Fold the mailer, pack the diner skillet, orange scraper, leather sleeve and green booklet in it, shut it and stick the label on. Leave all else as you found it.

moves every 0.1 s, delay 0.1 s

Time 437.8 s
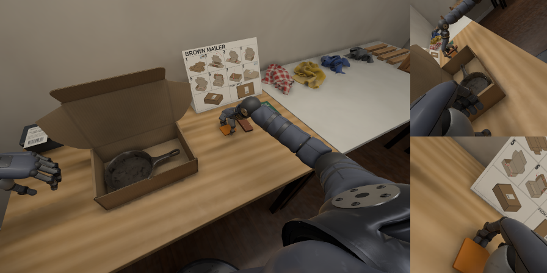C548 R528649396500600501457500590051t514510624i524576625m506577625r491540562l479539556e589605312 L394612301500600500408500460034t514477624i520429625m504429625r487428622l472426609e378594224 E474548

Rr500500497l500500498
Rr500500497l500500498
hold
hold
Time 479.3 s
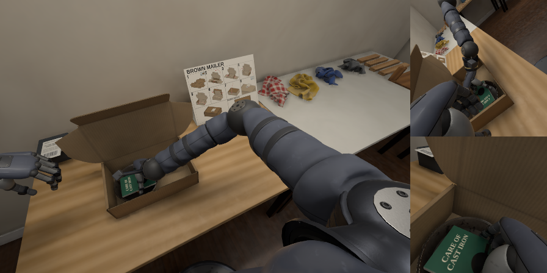C548 R433664336469594485456500590067t516489623i515596627m506545563r490543556l478542551e528579335 L394612301500600500408500460034t514477624i520429625m504429625r487428622l472426609e378594223 E474548

Rt500500501
Ri500501500
hold
hold
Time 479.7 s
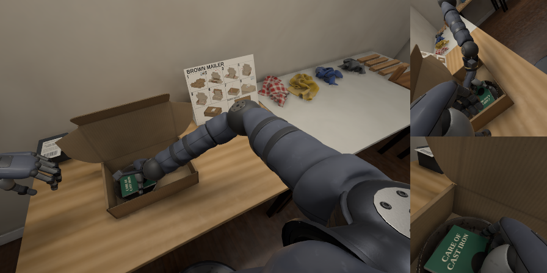C548 R433664336469594485456500590069t516489623i515599626m506545563r490543556l478542551e528579335 L394612301500600500408500460034t514477624i520429625m504429625r487428622l472426609e378594223 E474548

hold
hold
Rt500498499i500502499m500499503r500499502l500499502
Rt499498500i500504499m500500506r500497504l500499503
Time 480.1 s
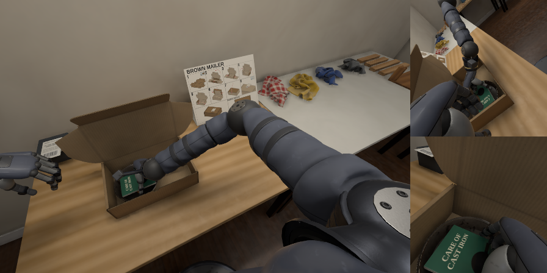C548 R433664336469594485456500590068t516489623i515599626m506545563r490543556l478542551e528579335 L394612301500600500408500460034t514477624i520429625m504429625r487428622l472426609e378594223 E474548

Ri500505499m500500506r500498506l501498506
Ri500504499m500500506l500499504
Ri500502499m500499505r500500503
Rm500499504r500500502l500500502
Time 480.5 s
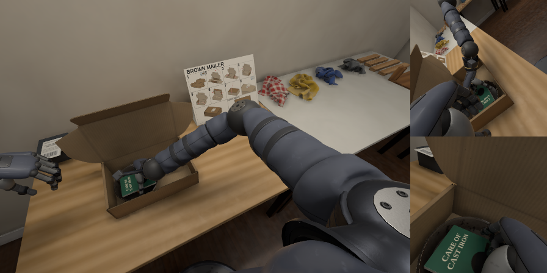C548 R433664336469594485456500590071t515488623i515603625m506544571r490541562l478540556e528579335 L394612301500600500408500460034t514477624i520429625m504429625r487428622l472426609e378594223 E474548

Ri500502499r500500502
Rr500500502
Rm500500501r500500502l500500502
hold
Rl501500501
hold
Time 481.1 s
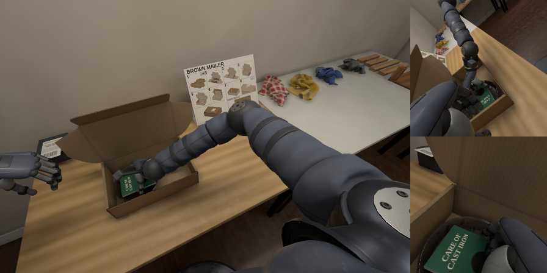C548 R433664336469594485456500590070t515488623i515601625m506543574r490540566l479539559e528579335 L394612301500600500408500460034t514477624i520429625m504429625r487428622l472426609e378594223 E474548

hold
Rl500499500
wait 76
Ri500503499
hold
hold
hold
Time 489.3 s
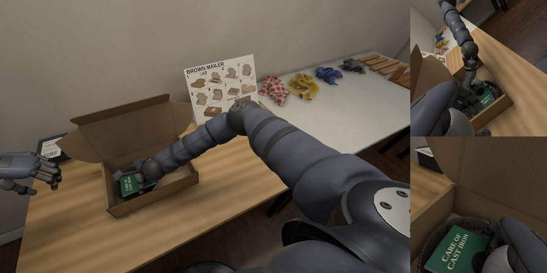C548 R433664336469594485456500590071t515488623i515605624m506543574r490540566l479539559e528579335 L394612301500600500408500460034t514477624i520429625m504429625r487428622l472426609e378594223 E474548

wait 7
R500483500 L498504497499488499500
R500465500 L496508494498475497500
R501450500e506465510 L496509492497470497500
R505445500e509459510 L496509492497470497500
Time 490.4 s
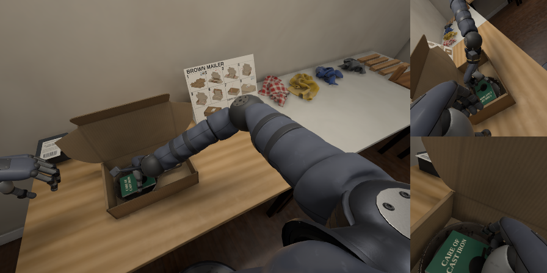C548 R433657336469594485456500590071t515488623i515605624m506543574r490540566l479539559e529575336 L393614300502600498417501444034t514477624i520429625m504429625r487428622l472426609e377595217 E474548

R516452503500500499500e519465509 L495509493498470497500
R531465507500500498500e530472508 L496509494498470497500
R546479511501499498500e543478507 L497509494498470497500
R553489513501499498500e548485504 L497509494498472497500
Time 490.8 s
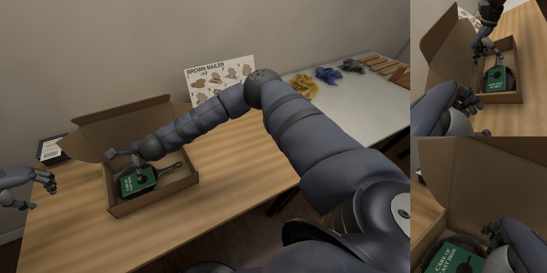C548 R440637337470594486456500590071t515488623i515605624m506543574r490540566l479539559e538560341 L391618297508600497451501413034t514477624i520429625m504429625r487428622l472426609e378596205 E474548

R535495508e532492501 L498505496499482498500
R512499502
R500501500
hold
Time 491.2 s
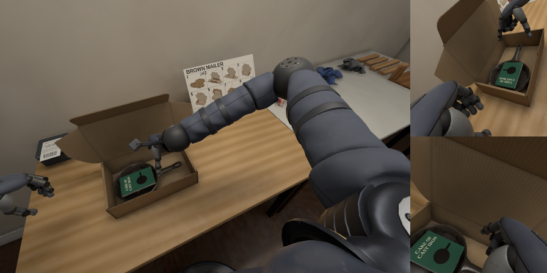C548 R455634341471595487456499590071t515488623i515605624m506543574r490540566l479539559e551556342 L390620295512599498476501403034t514477624i520429625m504429625r487428622l472426609e377596198 E474548

hold
hold
L502499499
R501499500 L501499499
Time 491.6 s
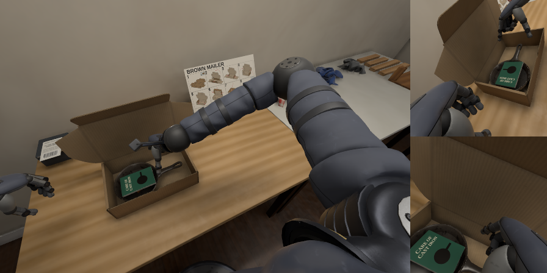C548 R455634341472595486456500590071t515488623i515605624m506543574r490540566l479539559e552556342 L390620295512599498476501403034t514477624i520429625m504429625r487428622l472426609e378596198 E474548

hold
R500500500
hold
hold
hold
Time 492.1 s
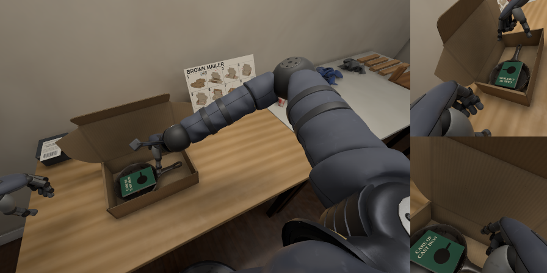C548 R455634341472595486456500590071t515488623i515605624m506543574r490540566l479539559e552556342 L390620295512599498476501403034t514477624i520429625m504429625r487428622l472426609e378595198 E474548

hold
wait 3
Re506516499
Re514531498
R501500500e514540495
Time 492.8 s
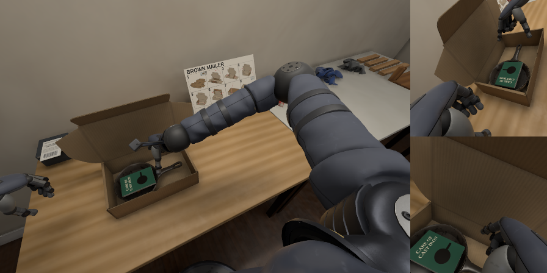C548 R455634341472595486456500590071t515488623i515605624m506543574r490540566l479539559e555562341 L390620295512599498476501403034t514477624i520429625m504429625r487428622l472426609e378595198 E474548

R500500500e513540493
Re510538491
Re508538489
Re507539487
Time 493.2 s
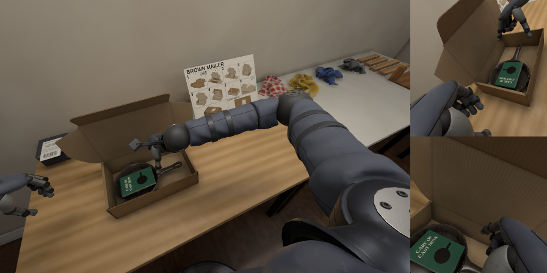C548 R455634341472595486456500590071t515488623i515605624m506543574r490540566l479539559e559575339 L390620295512599498476501403034t514477624i520429625m504429625r487428622l472426609e378595198 E474548

Re504538485
Re502538483
Re500537482
Re497536480
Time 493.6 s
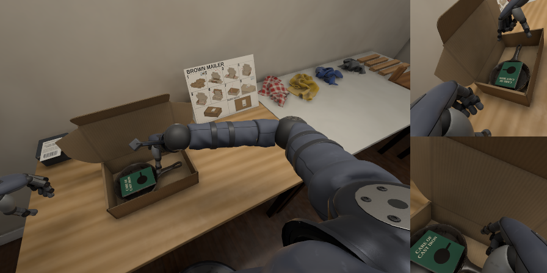C548 R455634341472595486456500590071t515488623i515605624m506543574r490540566l479539559e561591332 L390620295512599498476501403034t514477624i520429625m504429625r487428622l472426609e378595197 E474548

Re495536477
R499500499e492536474
Re489535473
Re487533471
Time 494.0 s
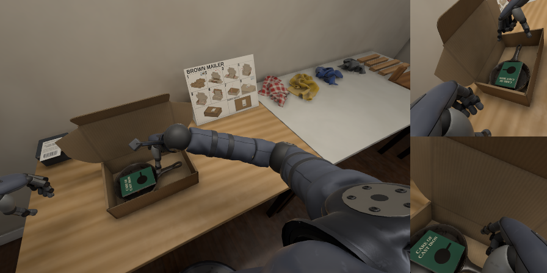C548 R455634341472595486456500590071t515488623i515605624m506543574r490540566l479539559e559607323 L390620295512599498476501403034t514477624i520429625m504429625r487428622l472426609e378595198 E474548

Re484531469
R500499500e481529467
R500499500501500500500e478526465
R500500500e481519471
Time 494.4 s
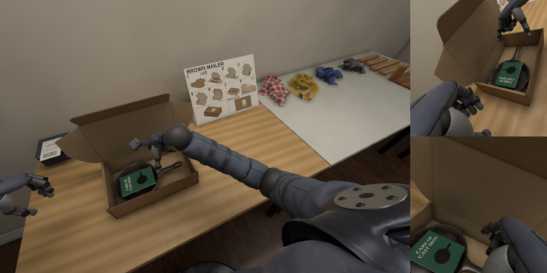C548 R455634341472595486456500590071t515488623i515605624m506543574r490540566l479539559e552621309 L390620295512599498476501403034t514477624i520429625m504429625r487428622l472426609e378595198 E474548

Re490509485
hold
hold
hold
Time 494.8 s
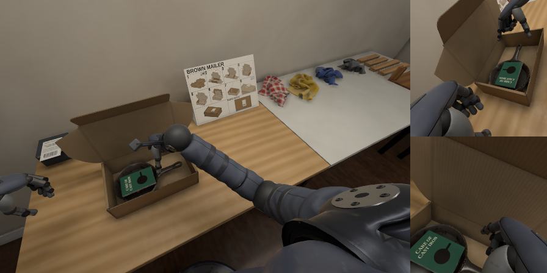C548 R455634341472595486456500590071t515488623i515605624m506543574r490540566l479539559e547626301 L390620295512599498476501403034t514477624i520429625m504429625r487428622l472426609e378595198 E474548

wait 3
R500500500
R501500500
R519498504500500499500 L499503498500491499500
R544495510501500498500 L497507495500478497500
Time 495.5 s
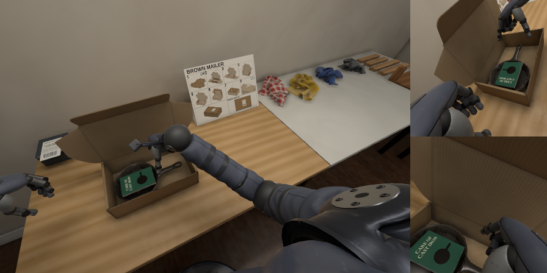C548 R458634342473595487456500590071t515488623i515605624m506543574r490540566l479539559e550626301 L390621295513599498481501402034t514477624i520429625m504429625r487428622l472426609e379595196 E474548

R559493513501500498500 L497508492500471496500
R563492513501500498500 L497508492500470496500
R562493514501500497500 L496509492501470497500e509507484
R560494514501500497500 L495510492500470497500e511512487
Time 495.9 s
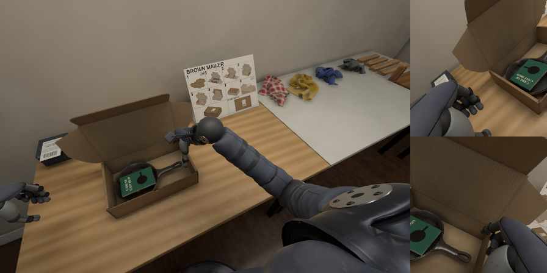C548 R481631347475596489456499590071t515488623i515605624m506543574r490540566l479539559e566624301 L388624292517598504520501402034t514477624i520429625m504429625r487428622l472426609e380595189 E474548

R560493514501500497500 L497507495500479497500
R561493514501500497500 L499502498500491499500
R561493515
R560493514501500498500
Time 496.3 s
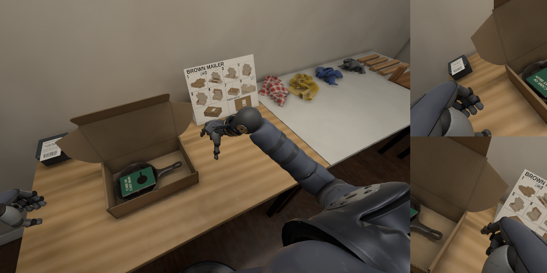C548 R508628353479597490456499590071t515488623i515605624m506543574r490540566l479539559e589617298 L388626291518598510544501410034t514477624i520429625m504429625r487428622l472426609e383599186 E474548

R542495510
R516498504500500498500
R502500501 L499501500
hold
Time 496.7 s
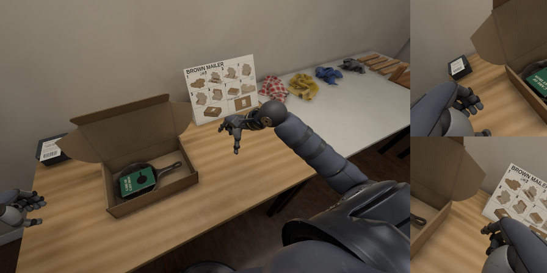C548 R523626357481598491456500590071t515488623i515605624m506543574r490540566l479539559e602609294 L388626290518598509544500410034t514477624i520429625m504429625r487428622l472426609e383599186 E474548

R499500500500500500500
hold
hold
R499501499
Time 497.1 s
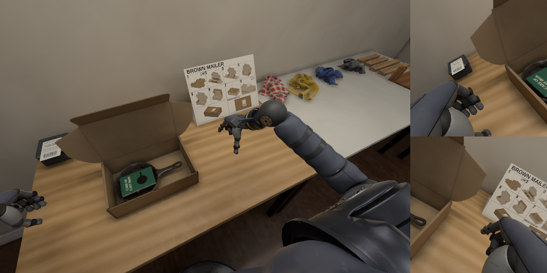C548 R522626357481598491456500590071t515488623i515605624m506543574r490540566l479539559e602609294 L388626291518598509544500410034t514477624i520429625m504429625r487428622l472426609e383599186 E474548

hold
hold
hold
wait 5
E514500
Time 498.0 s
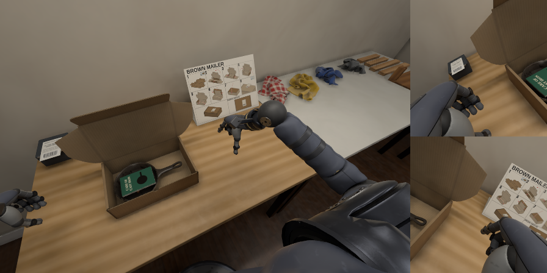C548 R522626356481598491456500590071t515488623i515605624m506543574r490540566l479539559e602609294 L388626290518598509544500410034t514477624i520429625m504429625r487428622l472426609e383599186 E474548

E541500
E571500
E589500
E586500
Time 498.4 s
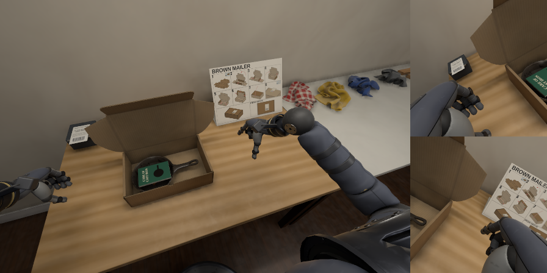C548 R546626350480598495474500596071t515488623i515605624m506543574r490540566l479539559e612609274 L401626311520598506526500403034t514477624i520429625m504429625r487428622l472426609e377599209 E485548

E562500
hold
hold
hold
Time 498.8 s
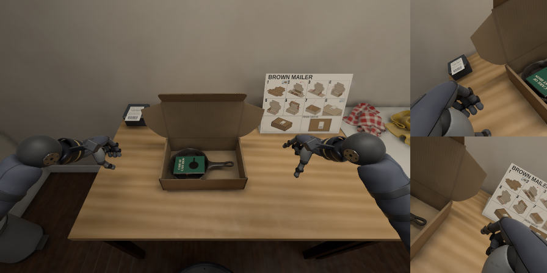C548 R576626335479598500499500600071t515488623i515605624m506543574r490540566l479539559e620609244 L426626334521598500500500400034t514477624i520429625m504429625r487428622l472426609e376599242 E500548

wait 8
Ri501501500m500500502r500500501
Ri502501500m499503518r500498510l501499503
Ri504501500m498517538r498507535l501499520
Ri505501500m498548545r496537552l498518543
